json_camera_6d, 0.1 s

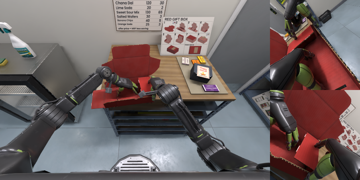R 100 0 651, -3 40 91, -11 -91 40, 96, tips 15 -12 123, 22 101 126, 6 107 125, -10 40 66, -22 39 60. L -48 26 711, 4 61 80, -99 14 -6, 96, tips 15 14 122, 21 -105 124, 4 -105 125, -13 -107 121, -28 -104 102. Base. Head 0 52. Camera 1437, 0 -62 -78
{"right": {"position": [0.100, 0.000, 0.651], "rotation": [-0.994, 0.087, -0.070, -0.108, -0.911, 0.399], "gripper": 0.096, "thumb": [0.015, -0.012, 0.123], "index": [0.022, 0.101, 0.126], "middle": [0.006, 0.107, 0.125], "ring": [-0.010, 0.040, 0.066], "little": [-0.022, 0.039, 0.060]}, "left": {"position": [-0.048, 0.026, 0.711], "rotation": [0.145, 0.784, -0.603, -0.989, 0.137, -0.060], "gripper": 0.096, "thumb": [0.015, 0.014, 0.122], "index": [0.021, -0.105, 0.124], "middle": [0.004, -0.105, 0.125], "ring": [-0.013, -0.107, 0.121], "little": [-0.028, -0.104, 0.102]}, "base": [0.000, 0.000, 0.000], "head": [-0.006, 0.901]}

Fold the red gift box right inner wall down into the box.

{"right": {"position": [0.105, -0.002, 0.653], "rotation": [-0.967, 0.198, -0.159, -0.246, -0.887, 0.390], "gripper": 0.096, "thumb": [0.015, -0.012, 0.123], "index": [0.023, 0.099, 0.126], "middle": [0.006, 0.106, 0.125], "ring": [-0.010, 0.040, 0.066], "little": [-0.021, 0.039, 0.059]}, "left": {"position": [-0.051, 0.037, 0.721], "rotation": [0.145, 0.775, -0.615, -0.989, 0.122, -0.080], "gripper": 0.096, "thumb": [0.015, 0.009, 0.124], "index": [0.021, -0.106, 0.124], "middle": [0.002, -0.109, 0.126], "ring": [-0.013, -0.106, 0.121], "little": [-0.028, -0.104, 0.102]}, "base": [0.000, 0.000, 0.000], "head": [-0.006, 0.901]}
